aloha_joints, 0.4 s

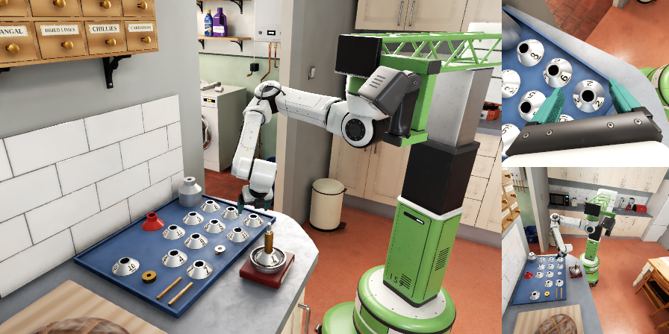R joints 78 97 -118 127 -115 94 158, 570 -240 64, -14 -52 -84, -96 27 0, 83. Torso joints 503. Base. Camera 1120 692 689, -46 -79 -40, -87 50 1
[1.367, 1.689, -2.065, 2.209, -2.013, 1.634, 2.754, 0.89, 0.503, 0.000, 0.000, 0.000]

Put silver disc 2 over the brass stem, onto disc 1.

[1.352, 1.645, -2.107, 2.185, -2.062, 1.625, 2.770, 0.89, 0.503, 0.000, 0.000, 0.000]
